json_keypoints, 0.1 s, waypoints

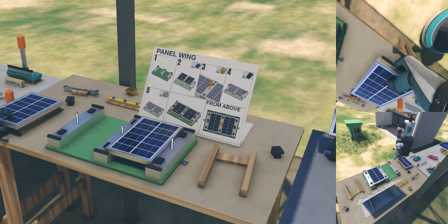R 633 -207 48, 83 45 -33, -29 -16 -94, 13, tips 15 33 124, 23 61 125, 4 62 126, -13 64 121, -27 68 109. Base. Camera 363 -1666 811, 49 73 -47, 84 -55 2
{"arm": {"points": [533.7, -261.0, 88.0, 638.1, -204.7, 63.8, 628.6, -210.0, 32.7], "thumb": [15.4, 33.3, 123.8], "index": [22.6, 61.0, 125.4], "middle": [3.6, 61.5, 125.7], "ring": [-12.7, 63.7, 121.2], "little": [-27.3, 68.1, 109.3]}, "base": [0.0, 0.0, 0.000]}

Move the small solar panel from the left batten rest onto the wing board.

{"arm": {"points": [531.9, -262.8, 89.1, 635.7, -205.6, 67.9, 631.3, -208.1, 48.6], "thumb": [18.3, 63.3, 110.2], "index": [20.3, 41.3, 117.6], "middle": [4.2, 50.7, 121.2], "ring": [-12.5, 60.9, 120.4], "little": [-27.3, 67.5, 109.3]}, "base": [0.1, 0.4, 0.000]}
